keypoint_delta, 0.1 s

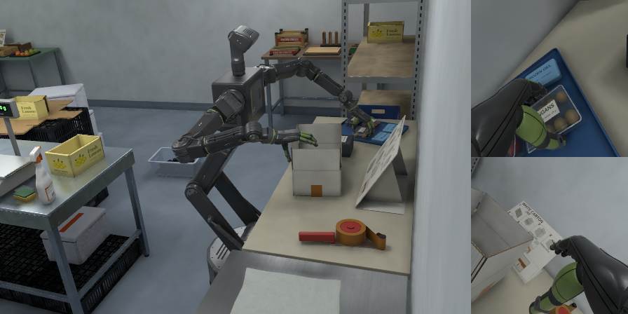R 192 780 1668, 49 87 8, 86 -50 13, 96, tips 15 -12 123, 21 106 124, 4 106 125, -12 107 121, -28 104 102. L 609 1023 2352, -1 100 0, -84 -1 55, 70, tips 16 -3 125, 21 -87 125, 4 -87 125, -13 -86 121, -28 -89 109. Base. Camera 1845, -4 42 90, 100 9 0

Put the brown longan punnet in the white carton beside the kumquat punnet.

R501500500503498501495503499t499500500i500499500m500500500r500500500l500500500 L501476501513501491487501508t499482500i500510500m500506499r500504500l500499500 B500500500
